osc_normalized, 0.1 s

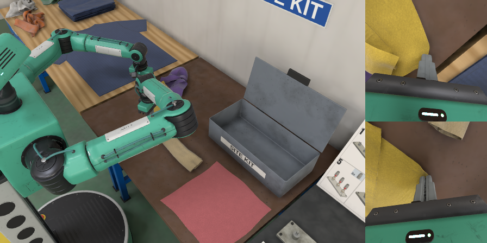R 541 -20 14, -1 0 -100, -91 -41 1, 1. L 643 196 14, 0 0 -100, -49 87 -1, 0. Base. Camera 48 -903 1012, 42 56 -71, 78 -62 -2

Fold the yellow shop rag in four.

[0.000, 0.005, 0.006, 0.000, 0.000, 0.000, 0.90, 0.001, -0.003, 0.000, 0.000, 0.000, 0.000, 1.00, 0.000, 0.000, 0.000]
